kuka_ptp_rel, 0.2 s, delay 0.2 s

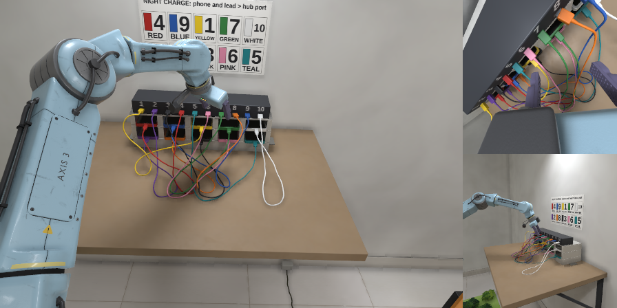R joints -29 54 -44 63 28 54 -14, 791 111 201, 51 0 -86, -21 -97 -12, 72. Torso joints 538. Camera 15 -242 609, 78 27 -56, 36 -93 5

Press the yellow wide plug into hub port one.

PTP_REL {A1 -0.89, A2 2.84, A3 -4.13, A4 -5.26, A5 -1.99, A6 5.84, A7 11.15}
